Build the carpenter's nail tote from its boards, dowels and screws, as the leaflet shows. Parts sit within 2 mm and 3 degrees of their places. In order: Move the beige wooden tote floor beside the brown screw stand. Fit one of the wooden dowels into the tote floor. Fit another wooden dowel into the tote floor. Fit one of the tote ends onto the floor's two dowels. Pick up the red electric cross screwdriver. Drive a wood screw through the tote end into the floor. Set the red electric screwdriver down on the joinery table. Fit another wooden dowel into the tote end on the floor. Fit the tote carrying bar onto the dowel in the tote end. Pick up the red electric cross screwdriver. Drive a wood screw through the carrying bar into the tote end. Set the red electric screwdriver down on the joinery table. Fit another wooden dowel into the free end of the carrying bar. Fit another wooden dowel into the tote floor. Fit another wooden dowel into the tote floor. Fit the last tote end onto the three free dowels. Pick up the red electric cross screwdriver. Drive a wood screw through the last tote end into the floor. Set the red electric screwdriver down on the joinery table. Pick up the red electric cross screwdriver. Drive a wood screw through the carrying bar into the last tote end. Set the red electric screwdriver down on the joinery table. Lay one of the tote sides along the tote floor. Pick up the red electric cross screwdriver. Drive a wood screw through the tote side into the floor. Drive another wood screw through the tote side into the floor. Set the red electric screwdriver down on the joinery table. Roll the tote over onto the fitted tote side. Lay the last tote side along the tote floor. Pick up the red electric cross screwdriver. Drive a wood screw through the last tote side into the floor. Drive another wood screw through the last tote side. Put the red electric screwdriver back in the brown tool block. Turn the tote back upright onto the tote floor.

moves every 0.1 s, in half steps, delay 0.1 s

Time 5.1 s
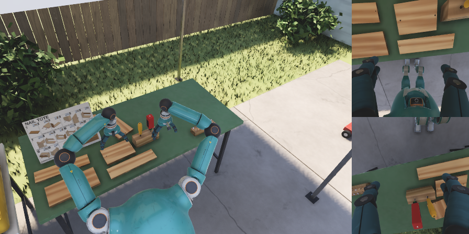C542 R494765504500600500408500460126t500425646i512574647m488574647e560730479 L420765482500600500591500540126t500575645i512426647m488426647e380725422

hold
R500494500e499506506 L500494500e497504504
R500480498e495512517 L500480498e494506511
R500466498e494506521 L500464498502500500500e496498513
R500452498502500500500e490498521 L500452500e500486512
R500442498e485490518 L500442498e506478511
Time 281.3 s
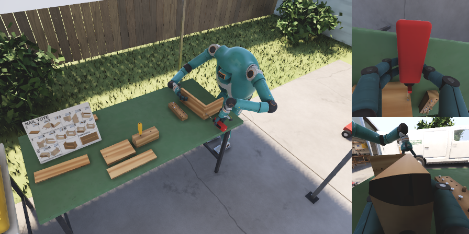C542 R539812655562500421421500438011t500485644i512512646m488513646e542805765 L597816585478597507423487437035t500526645i512474646m488474646e684766582

hold
hold
hold
hold
hold
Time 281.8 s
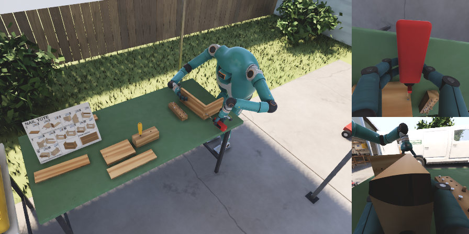C542 R539812655562500421421500438011t500485644i512512646m488513646e542805765 L597816585478597507423487437035t500526645i512474646m488474646e684766582

L482496519
hold
hold
hold
hold
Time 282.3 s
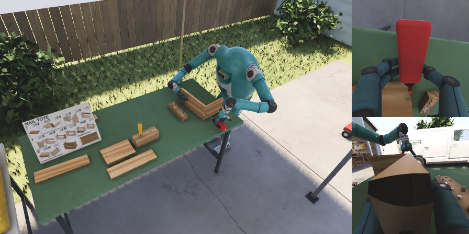C542 R539812655561500421421500439011t500485644i512513646m488513646e542805766 L596816585478597507424487437035t500526645i512474646m488474646e683766581

hold
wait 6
L484494522
hold
hold
R521500483
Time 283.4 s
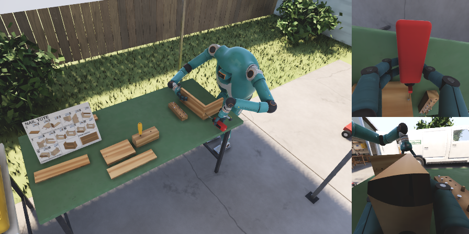C542 R539812656561500421421500439011t500485644i512513646m488513646e542805766 L596816585478597507424487437035t500526645i512474646m488474646e683766581

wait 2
L484496520
L484496520501506508500
L483496517
hold
L483496517501506506500
hold
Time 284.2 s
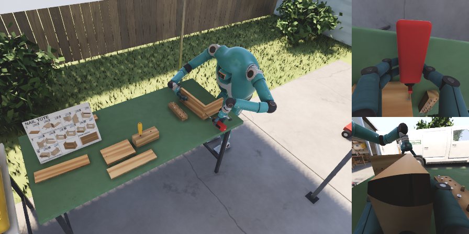C542 R538812656561500421421500439011t500485644i512513646m488513646e542805766 L596816585478597507423487437035t500526645i512474646m488474646e683767581

L482496519
hold
hold
hold
hold
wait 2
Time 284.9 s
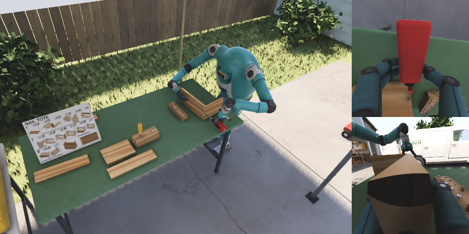C542 R538812656561500421421500439011t500485644i512513646m488513646e542805766 L595816584479597507422488438035t500526645i512474646m488474645e682767581

L484494522
hold
hold
R523500482
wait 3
R519500485 L487496518
R516500489500498500500 L490496512501502506500
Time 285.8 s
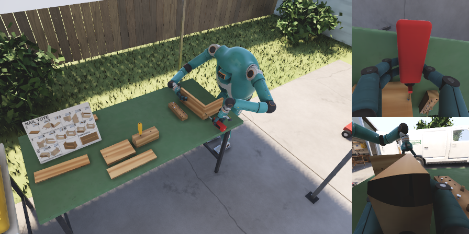C542 R538812656561500421421500439011t500485644i512513646m488513646e542805766 L595816584479597508422488438035t500526645i512474646m488474645e682767581

R512500490 L492496509
R509500493 L497496506499502504500
R507500497 L500496500498500502500
R502500498500500500500 L503498496498500500500
R502500500 L508498489
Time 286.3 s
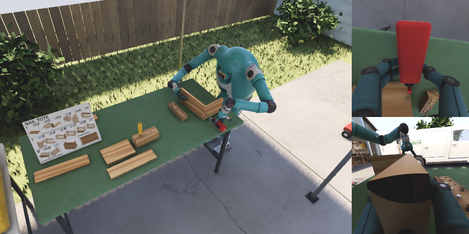C542 R538812656561500421421500439011t500485644i512513646m488513646e542806766 L595816584479597508423488438035t500526645i512474646m488474646e682766581

L513498482
L516498478
L516498480
hold
L503498496
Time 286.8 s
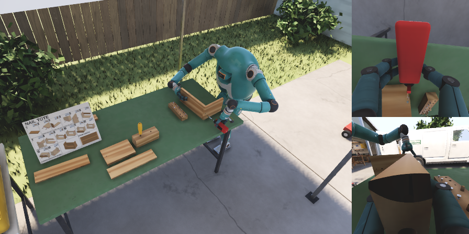C542 R539812656561500421421500439011t500485644i512513646m488513646e542806766 L599816579478597507423487438035t500526645i512473646m488473646e686764582

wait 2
Rt500530483i500476488m500477489
Rt500511496i500491497m500492497
Rt500499500i500501500m500501500
Rt500498500i500502500m500502500
Rt500497500i500503500m500503500
Rt500497500i500503500m500503500
Rt500488500i500513500m500512500
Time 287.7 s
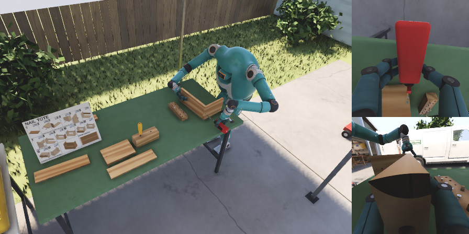C542 R539812656561500421421500439018t500481645i512516647m488516646e542806766 L599816579478597507423487438035t500526645i512473646m488473646e686765582

Rt500490500i500512500
Rt500493500
hold
hold
hold
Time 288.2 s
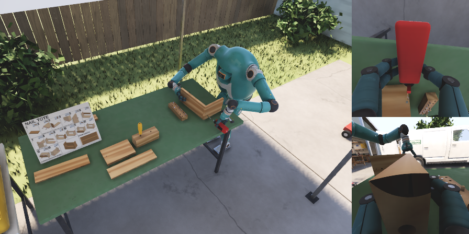C542 R539812656561500421421500439040t500471645i512528647m488527646e542806766 L599816579478597507423487438035t500526645i512473646m488473646e686765582

L507480493
L509464485500498500500
L497456483500492500500
L480458484502482498500
L462466487502474498500
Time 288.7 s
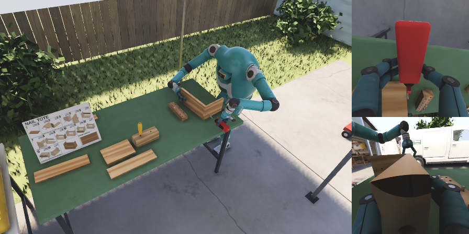C542 R539811656561500421421500439040t500471645i512528647m488527646e542806766 L598808576478597507427488433035t500525645i512473646m488473646e684761581

L449474491502468498500
L442478494502464498500t500461479i500534486m500534486
L442478494502464500500
L442482494502464500500
L442488492502464498500
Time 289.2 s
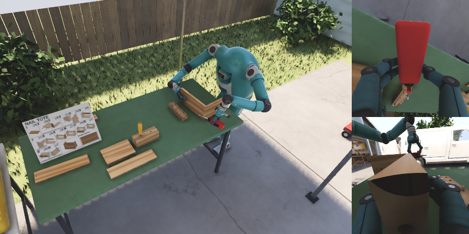C542 R539812656561500421421500439040t500471645i512528647m488527646e542806766 L583803574477597502452491413035t500526645i512473646m488473646e668764580

L441492492502464498500
L440496494502464500500
L442500494502464500500
L444504493502464500500
L444506493502464500500
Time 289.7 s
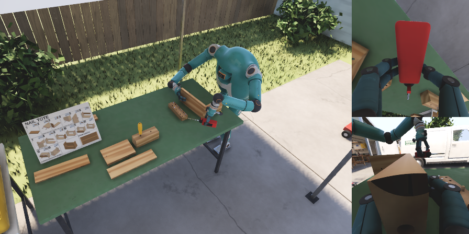C542 R539812656561500421421500439040t500471645i512528647m488527646e542806766 L567803571478598497484493402035t500526645i512473646m488473646e651766582

L444512495502464498500
L444516495502464498500
L442520494502466500500
L441524492502466500500
L441530492502464500500
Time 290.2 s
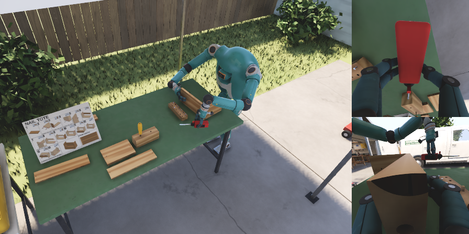C542 R539812656561500421421500439040t500471645i512528647m488527646e542806766 L552808569481598493517496402035t500526645i512473646m488473646e634767587

L440534494502464500500
L442538494502464500500
L440538494504464501500
L444540493504466501500
L458540495500474500500
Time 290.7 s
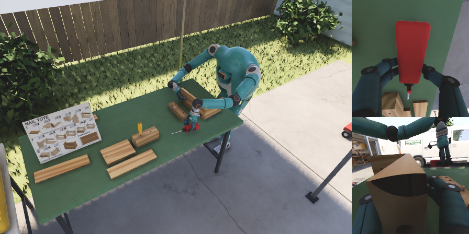C542 R539812656561500421421500439040t500471645i512528647m488527646e542806766 L536819567484598490549499413035t500526645i512473646m488473646e615766599

L474538498500484500500
L488534498500492500500
L496530497
L500522500
L500514502
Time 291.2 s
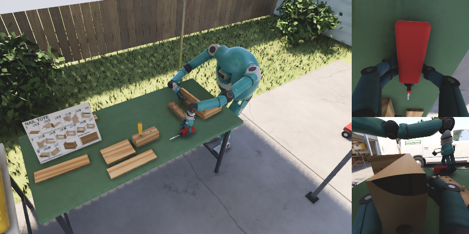C542 R539812656561500421421500439040t500471645i512528647m488527646e542806766 L533828566485598489556499417035t500526645i512473646m488474646e608766606

L500506500
hold
hold
hold
L500508500t500469486i500526490m500527490
Lt500489497i500509498m500510498
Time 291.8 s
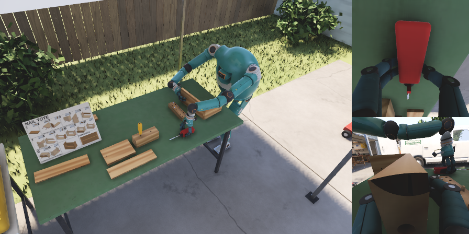C542 R539812656561500421421500439040t500471645i512528647m488527646e542806766 L532828566485598489555499417035t500526645i512473646m488473646e608766606

Lt500501500i500499500m500499500
Lt500502500i500498500m500498500
Lt500502500i500497500m500497500
Lt500503500i500496500m500496500
Lt500513500i500488500m500488500
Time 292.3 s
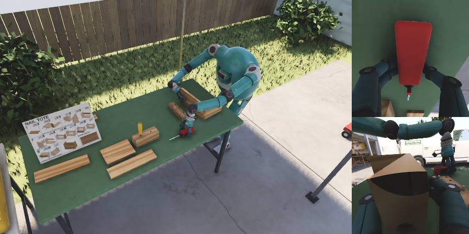C542 R539812656561500421421501439040t500471645i512528647m488527646e542806766 L532829566485598489555499417042t500529645i512470646m488470646e608766606

Lt500513500
hold
Lt500504500
hold
hold
R500480500t500504500i500495500m500497500
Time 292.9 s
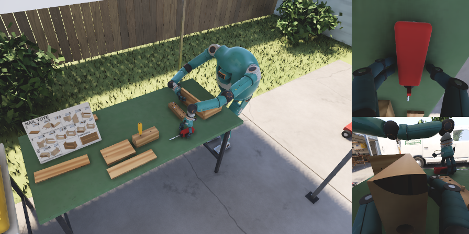C542 R539811656561500421421500439040t500471645i512528647m488527646e542806766 L532829566485598489555499417065t500542645i512460646m488460646e608766607

R498456502t500511500i500488500m500489500e484482511
R496438501t500511500i500488500e479474515
R497434504t500503499i500497499m500498500e480472513
R495426503t500516494i500487495m500488496e480472511
R496428501500500500500t500528486i500479490m500479491e478470508
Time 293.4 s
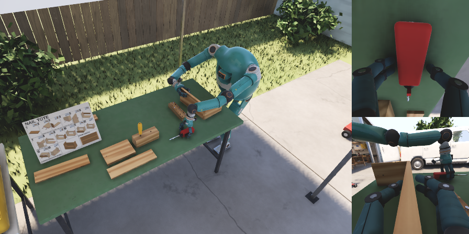C542 R538798656561501421421500439022t500480645i512518646m488519646e537799769 L532829566485598489556499417066t500542645i512459646m488459646e607766607

R492438499503500505500t500535479i500471486m500471486
R490446498509500510500t500524485i500479490m500479490
R487456496518502515500t500483509i500511506m500511506
R485460493525502522500i500514507m500513507
R483460493528502525500
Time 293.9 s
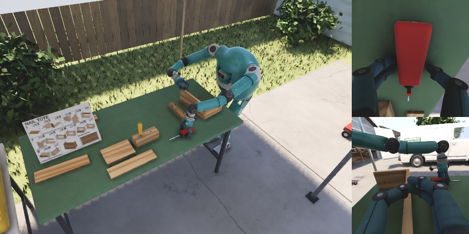C542 R536783656560514421420499440000t500498639i512505643m488506643e528785770 L532829566485598489556499417066t500542645i512459646m488459646e608766607

R481462493528502525500
R481468491528502527500i500502501m500502501
R481476491528502527500
R483482491526502525500
R483490491526502525500
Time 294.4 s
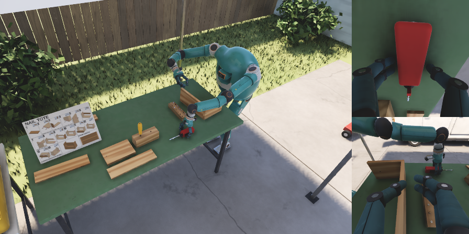C542 R531776654551547428420495440015t500484645i512515647m488515647e521765765 L532829566485598489555499417066t500542645i512459646m488459646e608766607

R483496491528502525500
R485498491528502527500
R486502489528502527500e492444462
R488506490528502525500
R485514491528502525500
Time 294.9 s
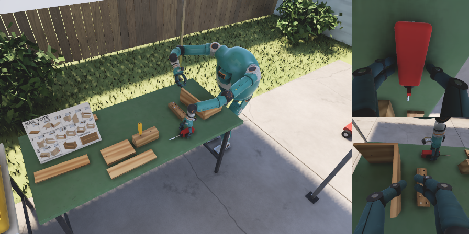C542 R526776651535574443421490440015t500484645i512515647m488516647e518751755 L532829566485598489555499417066t500542645i512459646m488459646e608767606

R482524489528502527500
R482532489528502527500
R484534489528502525500
R486536489528502525500
R488538490528502527500
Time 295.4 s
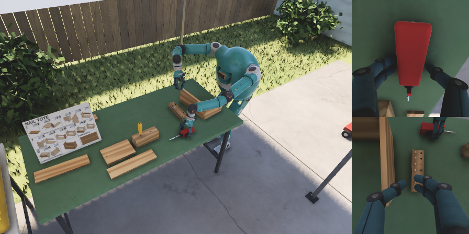C542 R521784649513592464422487438015t500484645i512515647m488516647e520745742 L532829566485598489556499417066t500542645i512459646m488459646e608766606

R488546490526502525500
R486552489524502524500
R484562489526502525500
R486570489528502525500e520506441
R486574489528502525500
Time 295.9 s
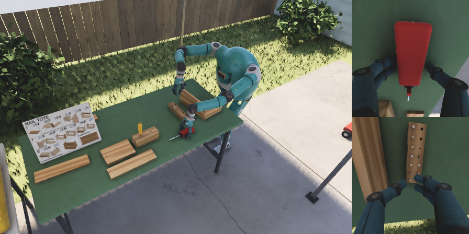C542 R516798647490599488424485436015t500484645i512515647m488516647e524745727 L532829566485598489555499417066t500542645i512459646m488459646e608767606

R486570489526500527500
R487562492523500522500
R491548494517502517500
R494526497
hold
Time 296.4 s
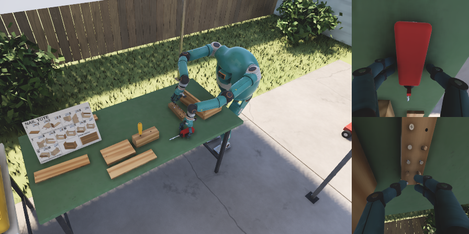C542 R513814645471595508427483434015t500484645i512515647m488516647e530750714 L532829566485598489556499417066t500542645i512459646m488459646e608767606

R500500500500500502500
hold
hold
R502508500500498498500
R506516499498498498500
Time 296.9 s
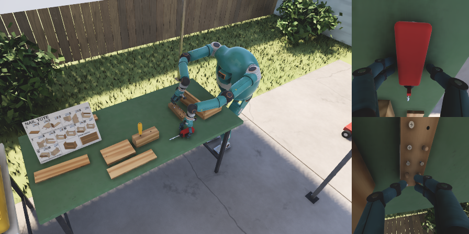C542 R513815645470595508427483434015t500484645i512515647m488516647e530750714 L532829566485598489555499417066t500542645i512459646m488459646e608766606

R506520499
R502518498
R500516500
R500514500
R500514500t500500501
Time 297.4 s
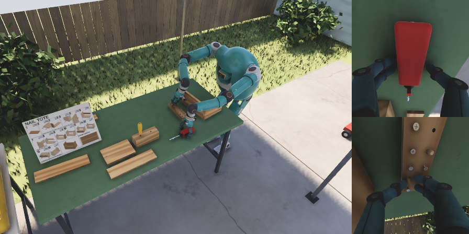C542 R513819645471595507427483434014t500484644i512515647m488516647e530752714 L533829566485598489555499417066t500542645i512459646m488459646e608766606

L500502500
R498512500
Rt500498502
hold
hold
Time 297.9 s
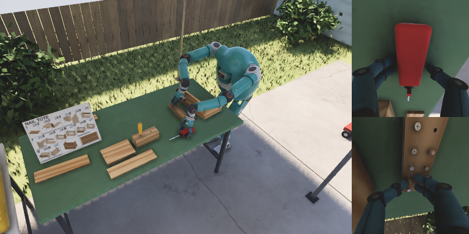C542 R514819645471595508427483433013t500485644i512515647m488516647e530752714 L533829566485598489555499417066t500542645i512459646m488459646e608767606

Ri500497500m500497500
Rt500503501i500494499m500494499
Ri500494500
Rt500503501i500494500m500494500
Rt500503501i500495500m500495500
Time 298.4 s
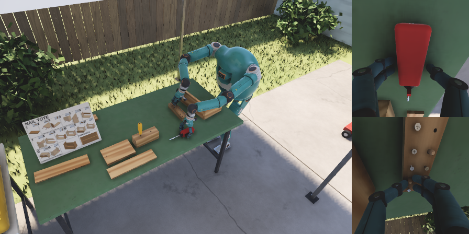C542 R514819645471595508427483433005t500489645i512510647m488511646e530753714 L533829566485598489555499417066t500542645i512459646m488459646e608767606

Rt500503501i500495500m500495500
Rt500499500i500499499m500499499
Rt500502499i500496498m500498499
Rt500503498m500498499
hold
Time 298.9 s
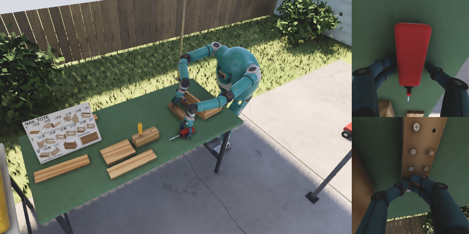C542 R514819644471595507427482434000t500490645i512509646m488506646e530753714 L533829566485598489555499417066t500542645i512459646m488459646e608767606

hold
Ri500496499
R500508502
R500502502
R500496502
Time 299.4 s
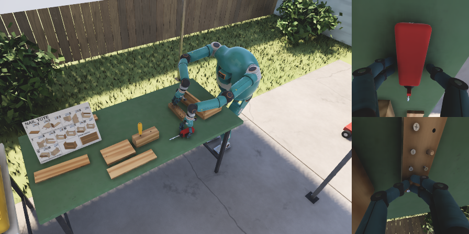C542 R514819645471595507427482434000t500491644i512509646m488504645e530752715 L533829566485598489555499417066t500542645i512459646m488459646e608767606

R500488500
R500482500t500501500i500497499m500501500
R500482500
R500482500
R500480500e500482500
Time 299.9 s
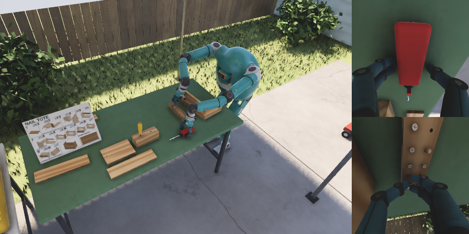C542 R514815645471595507427483433000t500490645i512508646m488505645e530750715 L533829566485598489556499417066t500542645i512459646m488459646e608767606

R500476500
R500474500
R500478500
R500486500
R500496500
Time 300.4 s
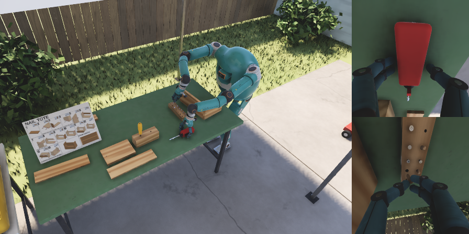C542 R513809645471595507427483433000t500490645i512508646m488505645e530747715 L533829566485598489555499417066t500542645i512459646m488459646e608766606

hold
hold
L500480500t500495500i500505500m500505500
L500458500
L504442499t500495500i500505500m500505500
L512440502502498500500t500499500i500501500m500501500
